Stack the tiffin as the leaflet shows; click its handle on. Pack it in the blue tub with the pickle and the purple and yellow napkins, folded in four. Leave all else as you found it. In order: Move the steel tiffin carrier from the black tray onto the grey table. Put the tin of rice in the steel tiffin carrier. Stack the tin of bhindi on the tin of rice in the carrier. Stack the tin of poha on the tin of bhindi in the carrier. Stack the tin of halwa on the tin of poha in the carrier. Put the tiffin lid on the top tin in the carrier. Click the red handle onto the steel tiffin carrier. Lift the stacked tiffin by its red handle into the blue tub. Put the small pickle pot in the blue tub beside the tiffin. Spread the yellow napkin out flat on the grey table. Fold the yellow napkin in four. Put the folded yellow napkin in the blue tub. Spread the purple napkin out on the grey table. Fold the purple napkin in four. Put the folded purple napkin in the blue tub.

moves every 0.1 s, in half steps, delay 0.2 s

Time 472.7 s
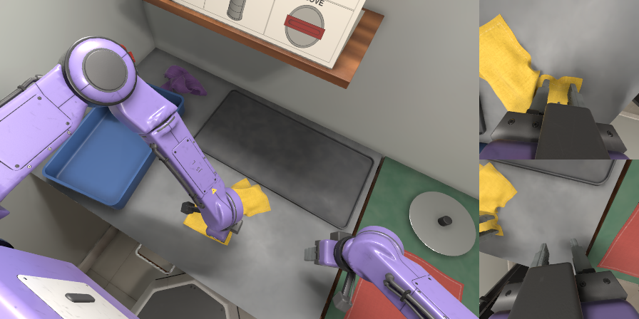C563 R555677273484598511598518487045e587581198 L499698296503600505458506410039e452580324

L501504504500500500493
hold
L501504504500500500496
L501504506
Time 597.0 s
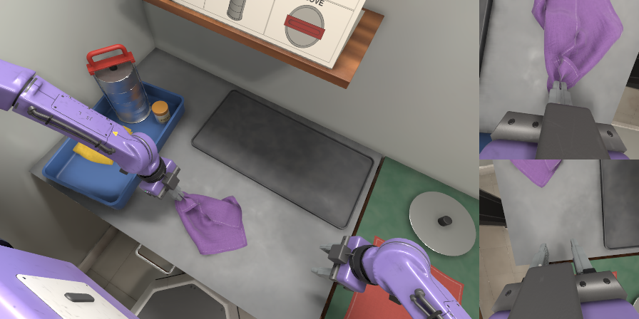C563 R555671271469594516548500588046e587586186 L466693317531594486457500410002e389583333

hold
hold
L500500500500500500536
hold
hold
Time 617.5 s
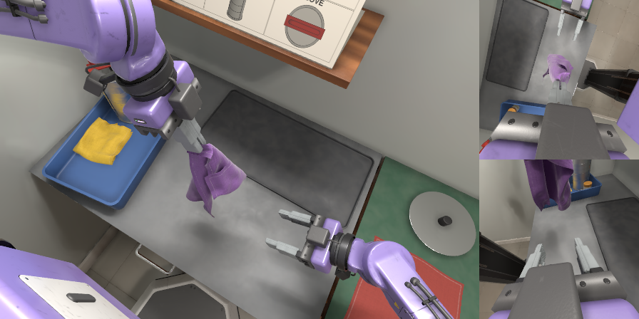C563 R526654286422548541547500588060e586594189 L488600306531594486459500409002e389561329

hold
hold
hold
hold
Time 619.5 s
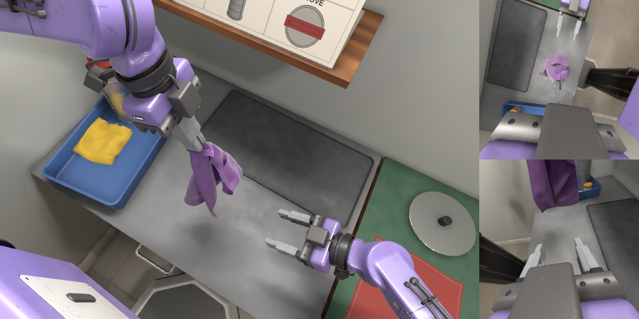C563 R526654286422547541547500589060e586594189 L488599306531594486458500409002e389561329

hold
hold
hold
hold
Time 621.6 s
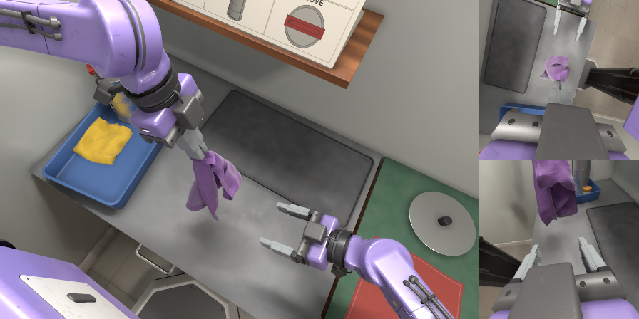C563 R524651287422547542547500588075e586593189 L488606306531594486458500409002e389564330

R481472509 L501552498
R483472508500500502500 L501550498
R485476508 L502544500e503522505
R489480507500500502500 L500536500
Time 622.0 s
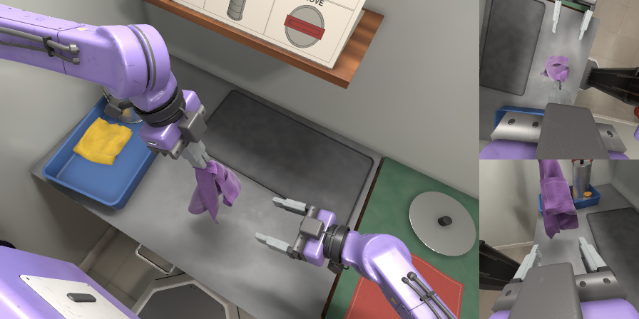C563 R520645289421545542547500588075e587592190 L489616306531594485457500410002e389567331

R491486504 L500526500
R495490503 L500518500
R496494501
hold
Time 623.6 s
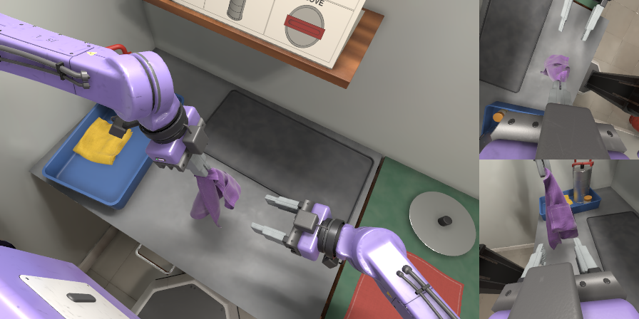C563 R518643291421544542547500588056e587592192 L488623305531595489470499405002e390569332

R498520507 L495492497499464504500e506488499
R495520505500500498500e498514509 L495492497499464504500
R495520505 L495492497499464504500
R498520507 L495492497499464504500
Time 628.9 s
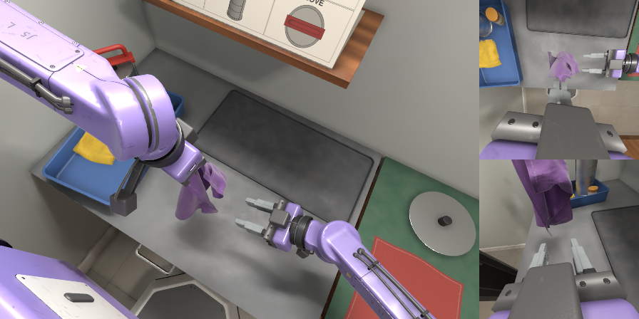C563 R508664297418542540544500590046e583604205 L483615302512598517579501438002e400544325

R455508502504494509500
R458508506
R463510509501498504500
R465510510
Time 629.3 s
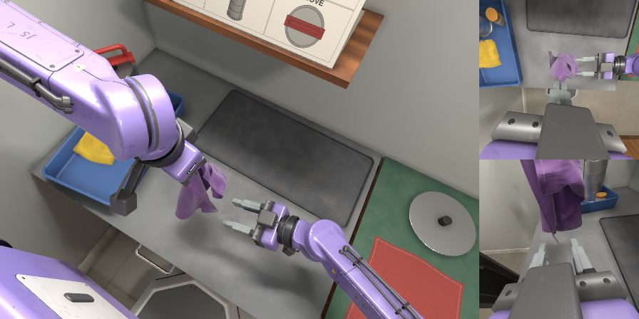C563 R501665298414535537540500592046e581609208 L483615302512598517579501438002e400544325

R468510512
R466510512
R468510514
R470510513
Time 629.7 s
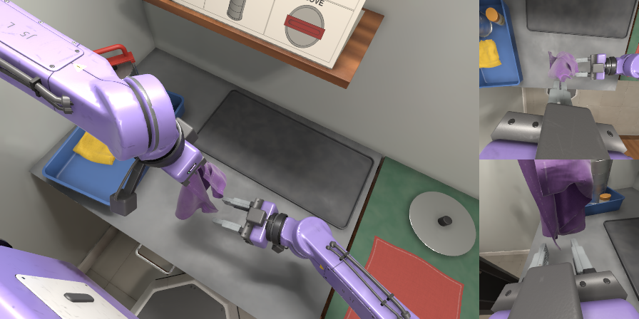C563 R495667299413534537539501592046e579612212 L483615302512598517579501438002e400544325

R478508511
R483506508
R491504504
hold
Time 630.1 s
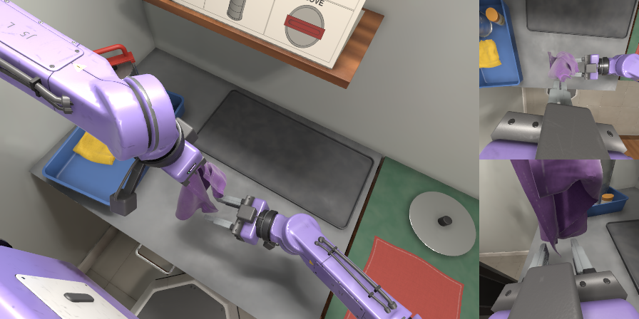C563 R490668301413534537539501592046e577614215 L483615302512598517579501438002e400544325

hold
hold
R498502499500500500494
R494504499
R492506500500500500493
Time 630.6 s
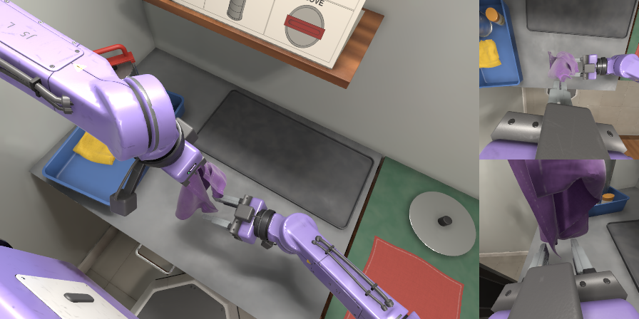C563 R489669302414534537539501592046e576614216 L483615302512598517579501438002e400544325

R492506502
R496506501500500500494
hold
hold
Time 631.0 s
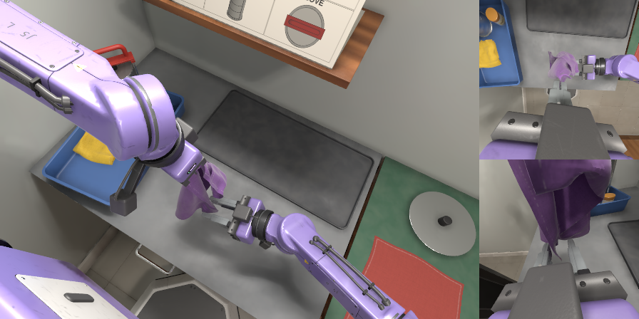C563 R488669302414534537539500592028e576615217 L483615302512598517579501438002e400544325

R498500500500500500493
hold
R498498500500500500493
R500498500
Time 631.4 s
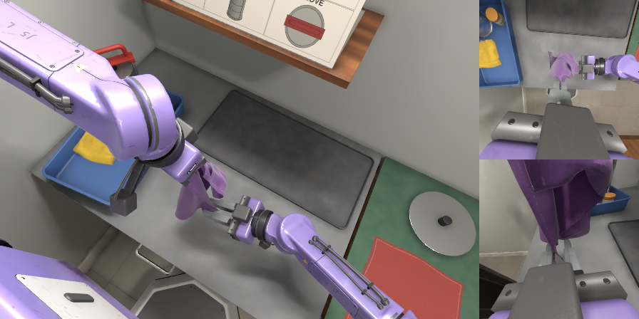C563 R488670302413534537539500592021e576615217 L483615302512598517579501438002e400544325

R500498500500500500494
hold
R500500500500500500497
hold
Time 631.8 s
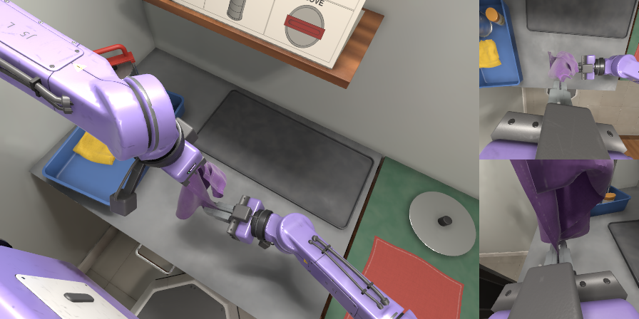C563 R488670302413534537539501592007e576615217 L483615302512598517579501438002e400544325

hold
hold
hold
hold
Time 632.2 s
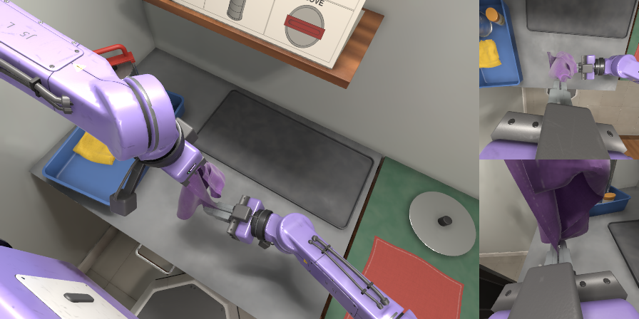C563 R488670302414534537539500592006e576615217 L483615302512598517579501438002e400544325

hold
hold
hold
hold
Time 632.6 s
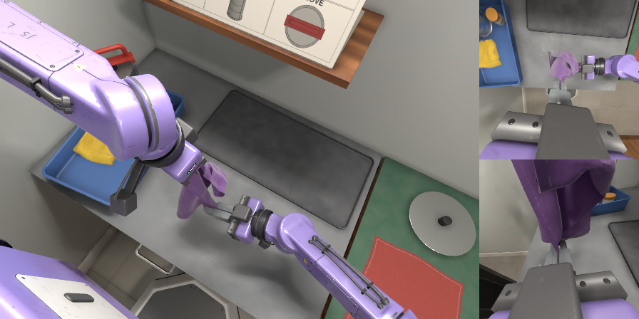C563 R488670302413534537539501592006e576615217 L483615302512598517579501438002e400544325

hold
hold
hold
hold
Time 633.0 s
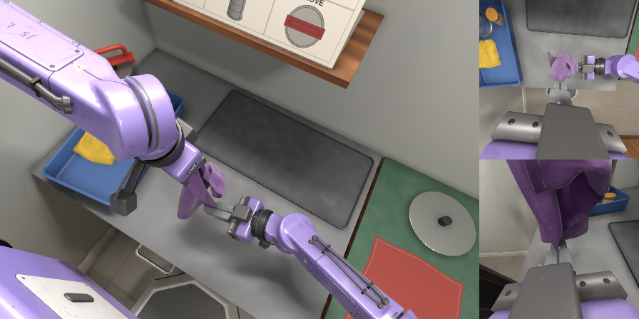C563 R488670302413534537539501592006e576615217 L483615302512598517579501438002e400544325

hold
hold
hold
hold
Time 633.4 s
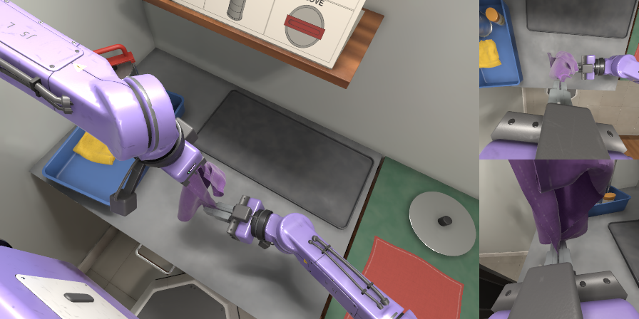C563 R488670302413534537539501592006e576615217 L483615302512598517579501438002e400544325

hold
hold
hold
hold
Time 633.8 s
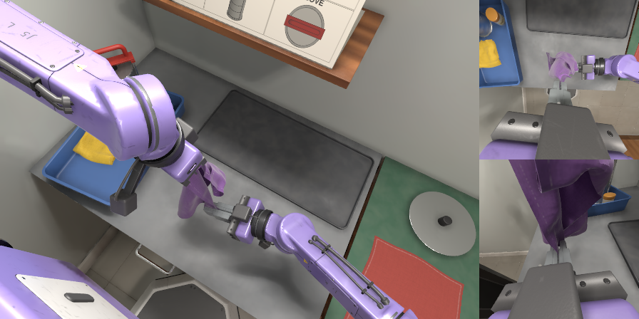C563 R488670302414534537539501592006e576615217 L483615302512598517579501438002e400544325

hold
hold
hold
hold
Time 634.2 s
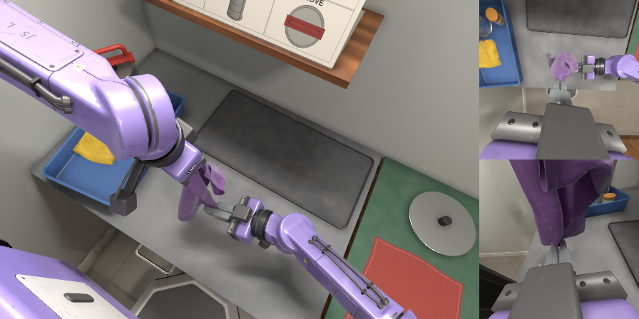C563 R488670302413534537539500592006e576615217 L483615302512598517579501438002e400544325

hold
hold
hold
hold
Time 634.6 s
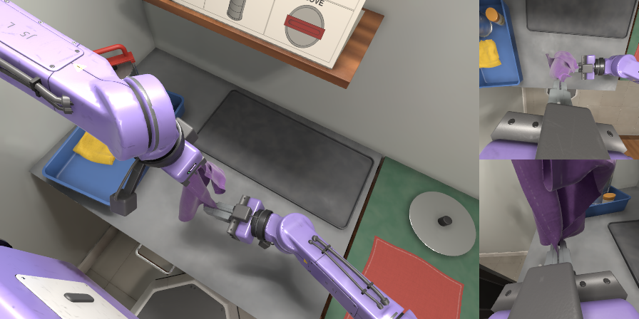C563 R488670302414534537539500592006e576615217 L483615302512598517579501438002e400544325

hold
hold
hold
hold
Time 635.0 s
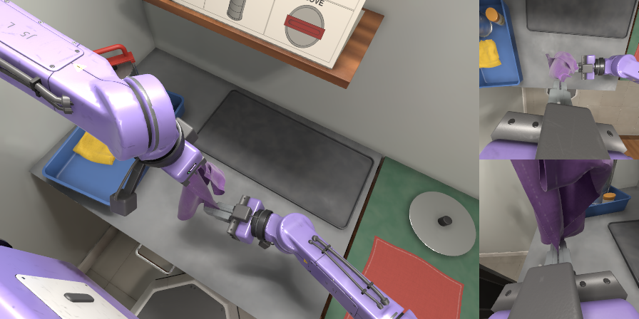C563 R488670302413534537539501592006e576615217 L483615302512598517579501438002e400544325

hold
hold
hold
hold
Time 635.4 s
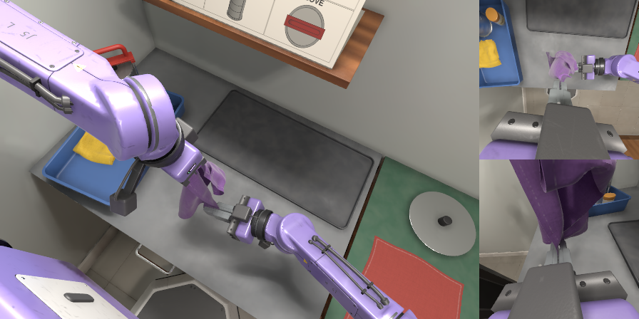C563 R488670302413534537539500592006e576615217 L483615302512598517579501438002e400544325

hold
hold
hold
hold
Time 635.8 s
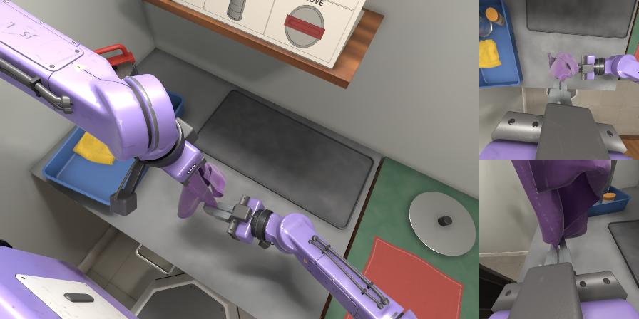C563 R488670302413534537539500592006e576615217 L483615302512598517579501438002e400544325

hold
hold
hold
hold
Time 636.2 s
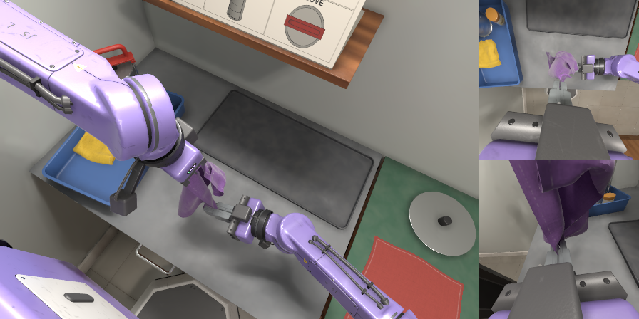C563 R488670302413534537539500592006e576615217 L483615302512598517579501438002e400544325

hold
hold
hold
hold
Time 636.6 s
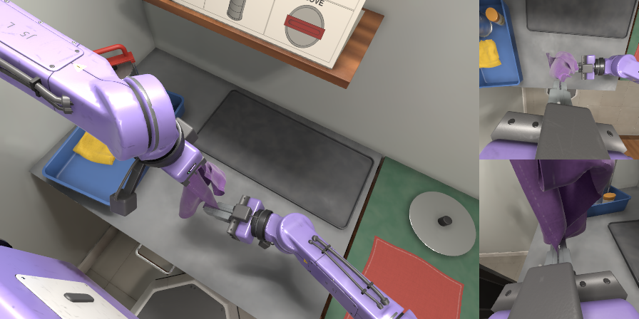C563 R488670302413534537539501592006e576615217 L483615302512598517579501438002e400544325

R506498499500500498500 L500500502
R514498499499500496500 L501500506498500499500
R526494498498500490500 L505502511496498499500
R539490499495500487500 L506504515493498498500
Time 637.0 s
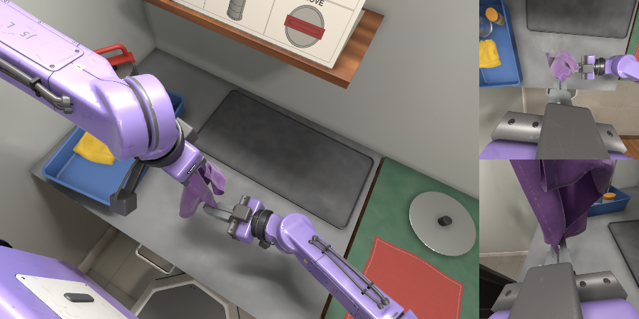C563 R488670302414535537539501592005e576615217 L483615302512598517579501438002e400544325

R551486498494500483500 L509508519493496498500
R559484498491500481500 L509508522493496496500
R563484497491500480500 L510508526493496496500
R566482499491502480500 L510508526491496496500
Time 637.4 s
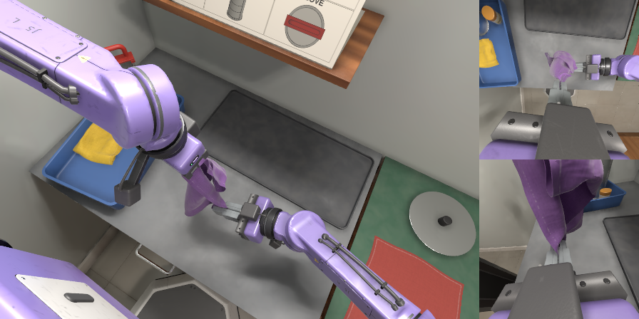C563 R495668302417542536539500592006e578609217 L484616305513598513579498439002e399546326

R563480497491500480500 L510508526491498496500
R564478499491500478500e517442492 L510508526491496496500
R561474498491500478500e513440495 L510508526493496496500
R562472500491500478500 L508508527493496496500
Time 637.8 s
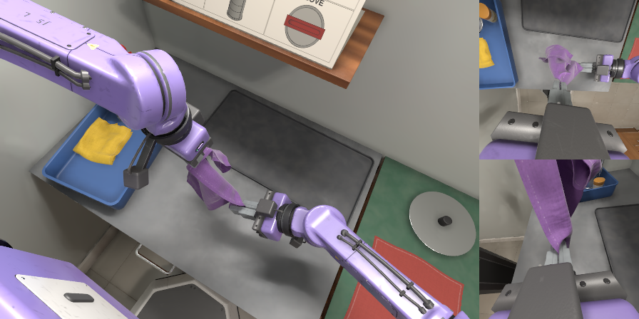C563 R505665301422553534540500592006e582599216 L485617309515598509580493441002e398549327

R559468498491500480500 L510508524493496498500
R560466500491500480500 L510508524493496496500
R557464499491502480500 L510508524491496496500
R558464501491502480500 L510508524491496496500e498524509
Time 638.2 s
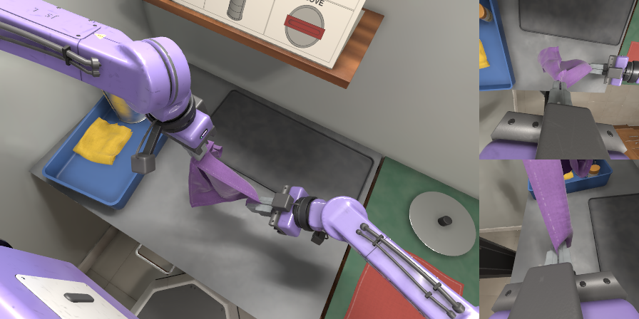C563 R516660301430564531540499592006e584589215 L487618314517598505582489443002e396552328

R554462502489500480500 L510506526491496498500
R552458504489500480500 L510506526493496498500
R549456507489500478500 L508506527493496496500
R545452508491500478500 L508508527493496496500
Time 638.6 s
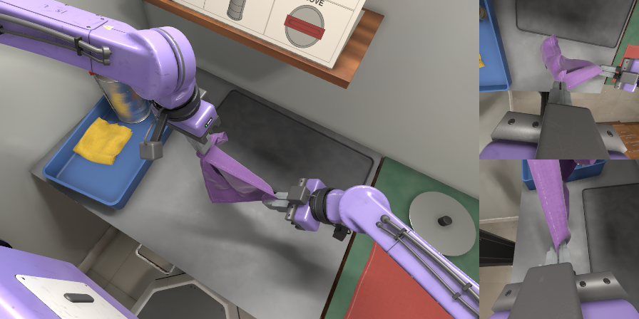C563 R525654301438573528541499591006e585580214 L489620318519598500583484446002e396555330

R543450508491500478500 L508506525493496496500
R543448508491502480500 L508506527493496498500
R542448511489502480500e489458507 L508506527493496498500
R540448513489502480500 L509508529491496498500
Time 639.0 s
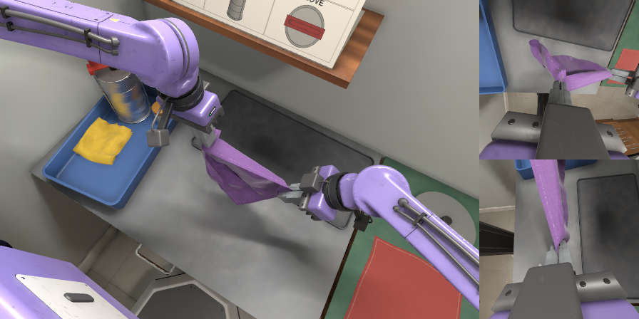C563 R531647302446581525541499591006e584571215 L491621321522598497583480449002e396557330

R537448516489500478500 L509508529491496496500
R533446519488500476500 L507508531491496496500
R532444521490500476500 L508508533493496496500
R528444522490500476500 L508508533493496498500
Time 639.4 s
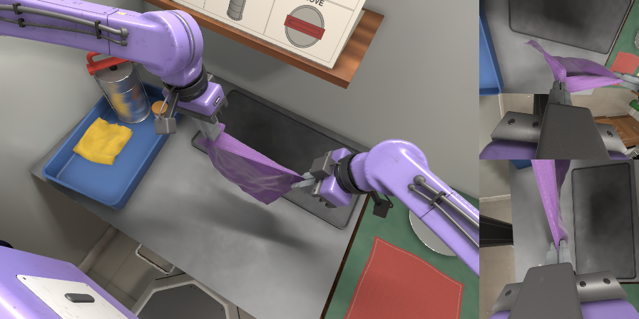C563 R537639304457588520542500591006e582563217 L493622326524597492584475452002e396559331

R526446523491502478500 L507508529493496498500
R523454519491502480500 L506508525493496498500
R520464514492502485500 L503506520
R514474509496500491500 L500504516496498501500
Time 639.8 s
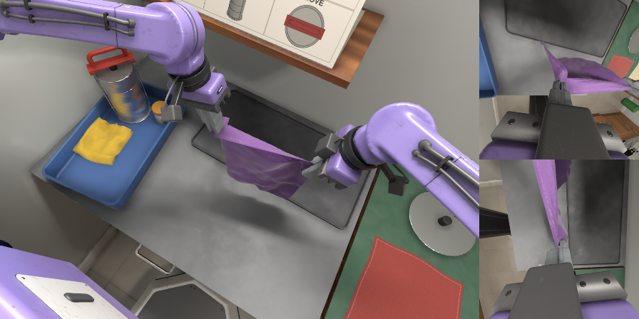C563 R542630308470594515542499591006e577555222 L495624331527595488585470456002e397561332

R512484505497500495500
hold
R506498501500500500500
R506498499
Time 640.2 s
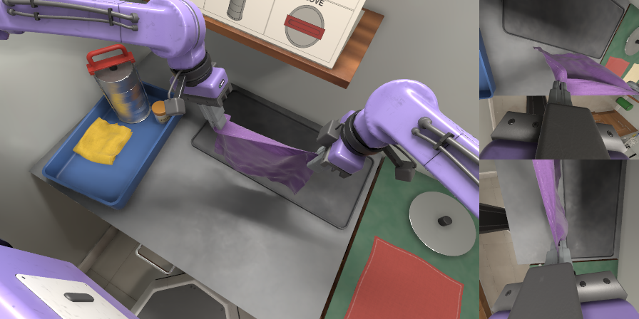C563 R543625310477597511542500591006e574551225 L496624333529595486585467459002e397563332

hold
hold
hold
hold
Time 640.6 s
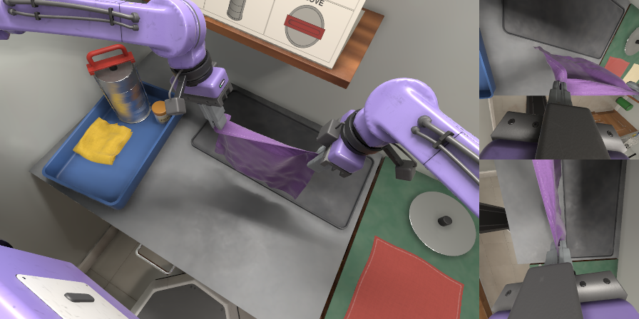C563 R543625310477597511542500591006e573550225 L496624333529595486585467459002e397563332

hold
hold
hold
hold
